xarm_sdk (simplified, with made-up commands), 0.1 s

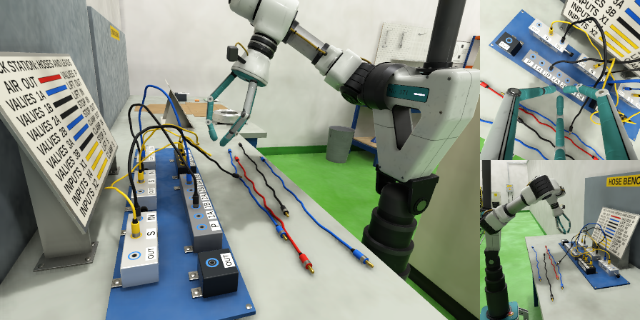R 547 -44 186, 39 3 -92, 10 -100 0, 16, tips 0 -16 198, 12 7 198, -11 6 198. Base. Camera 682 523 354, -29 -89 -35, -96 29 6
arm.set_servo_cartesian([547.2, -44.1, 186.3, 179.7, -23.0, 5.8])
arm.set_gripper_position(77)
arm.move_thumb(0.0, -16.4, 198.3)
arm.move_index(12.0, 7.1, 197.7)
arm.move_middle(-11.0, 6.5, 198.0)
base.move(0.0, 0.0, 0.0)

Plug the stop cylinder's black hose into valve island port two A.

arm.set_servo_cartesian([507.0, -115.8, 173.5, 179.8, -11.9, 19.3])
arm.set_gripper_position(114)
arm.move_thumb(0.0, -17.9, 199.0)
arm.move_index(16.4, 9.6, 199.1)
arm.move_middle(-16.2, 9.0, 199.4)
base.move(0.0, 0.2, 0.0)
